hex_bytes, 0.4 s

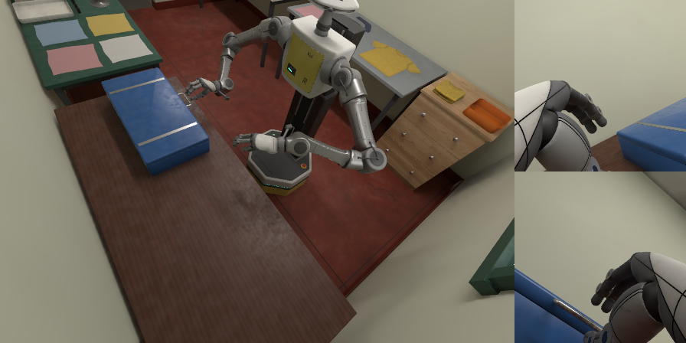R -240 882 1013, -76 37 -53, -31 -93 -22, 33, tips 15 26 134, 25 75 135, 7 75 135, -11 43 71. L 44 752 602, -66 72 22, 75 62 24, 59, tips 12 -13 134, 26 -88 135, 7 -89 135, -11 -43 72. Base. Camera 1776, 12 84 53, 99 -14 0

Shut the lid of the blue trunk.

7EF8C269F8718197F09C87F67D08008018298008018308018008008008008008008008008006E3800800800800800800800800800800800800800800800
